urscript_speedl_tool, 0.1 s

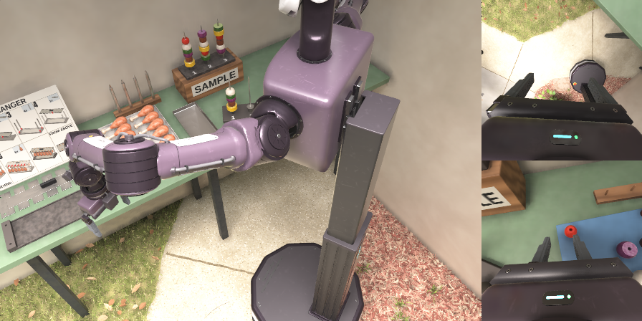R 100 1173 1502, -32 70 63, 89 1 45, 45. L -427 952 634, 0 100 0, 50 0 86, 110. Base. Camera 1245, -5 76 65, 100 7 0

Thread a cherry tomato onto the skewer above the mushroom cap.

speedl(in_tool([0.055, 0.054, 0.078, 0.00, 0.00, 0.00]), a=5) # right
rq_move(151) # right
speedl(in_tool([0.000, 0.005, -0.002, 0.00, 0.00, 0.00]), a=5) # left
rq_move(0) # left
set_base([0.000, 0.000, 0.00])
